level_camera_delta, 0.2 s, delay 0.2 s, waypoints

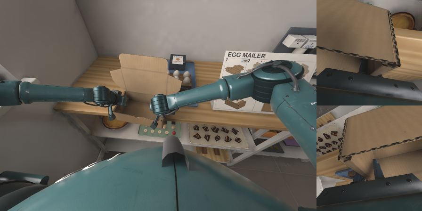R 33 475 376, 12 82 57, -97 -2 23, 22. L -194 488 433, 13 82 56, -97 0 22, 9. Base. Head 6 50. Camera 1356, 0 77 64, 100 0 0

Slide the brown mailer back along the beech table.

R508502499498501498490 L500507499500500499491 B500500500 E503499
